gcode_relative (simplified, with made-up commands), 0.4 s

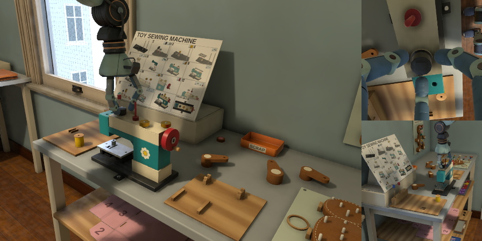R 426 -141 173, 0 -12 -99, -77 64 -7, 36, tips 0 -26 146, 22 13 147, -23 13 146. Base. Camera -86 -706 435, 76 53 -37, 59 -81 5

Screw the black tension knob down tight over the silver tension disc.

G91 G1 X0.1 Y0.7 Z-1.4 A0.2 B1.5 C12.6 S36.0
